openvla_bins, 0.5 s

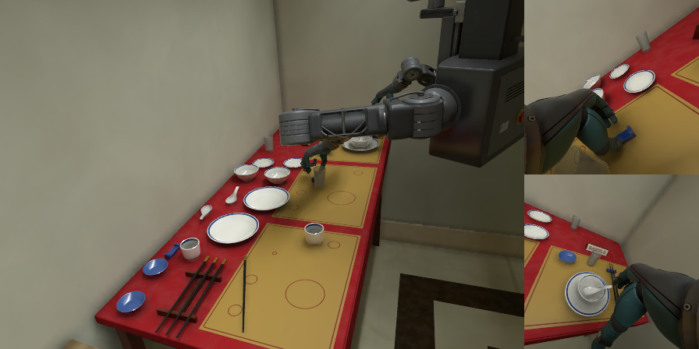R 540 -272 1564, 11 89 44, -61 -29 74, 96, tips 15 -12 123, 21 106 124, 4 106 125, -13 107 122. L 212 -17 1436, 2 88 48, 93 16 -33, 28, tips 15 -25 124, 24 -68 125, 6 -68 125, -10 -41 60. Base. Camera 1435, -11 -89 -44

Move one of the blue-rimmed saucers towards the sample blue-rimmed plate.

128 128 128 128 128 128 255 128 128 128 128 128 128 128 128 128 128 128 128 91 90 154 114 107 80 76 128 128 128 128 128 128 128 128 128 128 129 131 128 128 128
